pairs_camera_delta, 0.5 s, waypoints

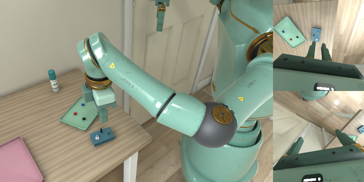R 86 -263 798, -4 75 65, -8 65 -76, 110. L -100 69 617, -6 75 66, 41 62 -67, 20. Camera 1366, 4 -75 -65

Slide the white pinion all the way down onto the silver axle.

done
